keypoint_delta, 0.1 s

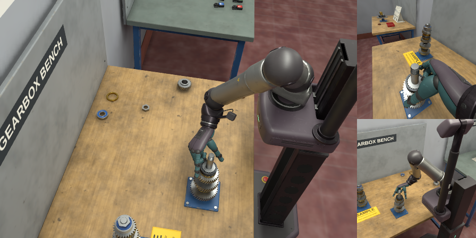R 169 1041 675, 34 82 -46, -80 -1 -60, 69, tips 15 -12 123, 15 102 125, 6 43 74, -10 40 65, -22 40 58. Base. Camera 1236, 5 76 65, 100 -6 0

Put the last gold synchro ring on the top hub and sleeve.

R496491506488499489513500509t500512501i500488500m500500501r500500502l500500501
